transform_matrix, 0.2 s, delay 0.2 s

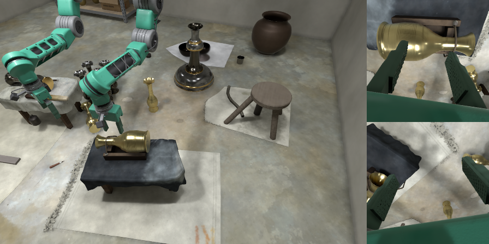R 475 40 504, 0 0 -100, 0 -100 0, 104. L 373 357 490, 0 0 -100, 41 -91 0, 60. Base. Camera 638 945 1168, -53 -41 -74, -60 80 -1
right matrix: 1.000 0.000 0.000 0.475 0.000 -1.000 0.000 0.040 0.000 0.000 -1.000 0.504; gripper: 0.104
left matrix: 0.911 0.412 0.000 0.373 0.412 -0.911 0.001 0.357 0.001 -0.001 -1.000 0.490; gripper: 0.060
base: 0.000 0.000 0.000

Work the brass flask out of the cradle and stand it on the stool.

right matrix: 1.000 0.000 0.000 0.474 0.000 -1.000 0.000 0.040 0.000 0.000 -1.000 0.504
left matrix: 0.996 -0.086 0.001 0.372 -0.086 -0.996 0.004 0.332 0.000 -0.004 -1.000 0.484
